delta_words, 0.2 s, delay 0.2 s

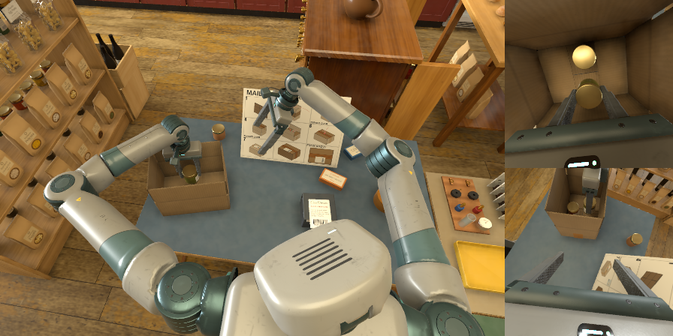R 13 787 675, -45 89 -5, -11 0 99, 122. L -258 937 620, 0 100 0, -99 0 -11, 57. Base. Camera 1029, -1 82 57, 100 2 0

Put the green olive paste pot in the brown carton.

R right 0 L down 47 close 12 B500500500
